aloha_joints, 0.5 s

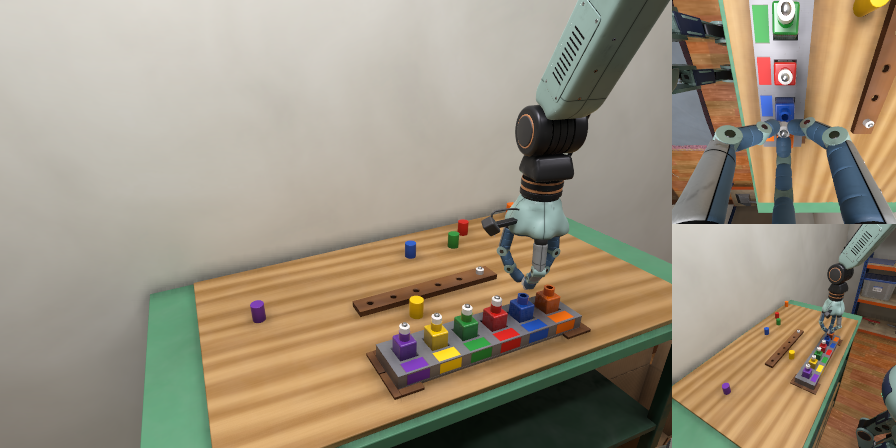R joints 13 18 126 2 32 14, 373 -88 972, 0 0 -100, 88 -48 0, 11, tips 0 -14 146, 11 7 146, -11 6 146. Torso joints 316. Base. Camera -115 401 1376, 87 -27 -42, -33 -94 -6
[0.230, 0.311, 2.198, 0.034, 0.554, 0.246, 0.07, 0.000, -0.014, 0.146, 0.011, 0.007, 0.146, -0.011, 0.006, 0.146, 0.316, 0.000, 0.000, 0.000]

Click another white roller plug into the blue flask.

[0.227, 0.341, 2.202, 0.037, 0.520, 0.246, 0.00, 0.000, 0.000, 0.139, -0.007, -0.004, 0.134, 0.006, -0.003, 0.135, 0.316, 0.000, 0.000, 0.000]
